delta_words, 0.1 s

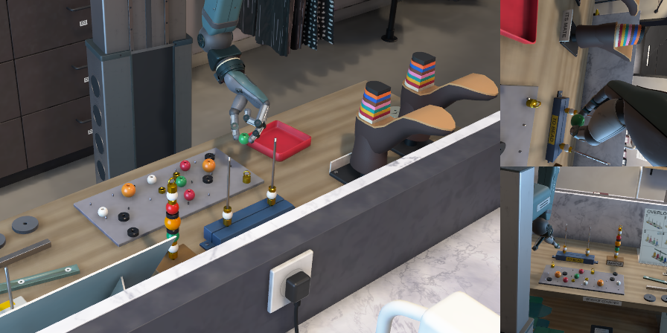R 24 924 1563, -19 70 -69, 96 0 -27, 8, tips 15 30 124, 15 63 126, 7 44 66. Base. Camera 1048, 2 54 84, 100 -4 0

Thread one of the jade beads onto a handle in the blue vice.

R right 17 up 41 near 32 tipaway 0 close 8t502513496i502487496m500500498 B500500500
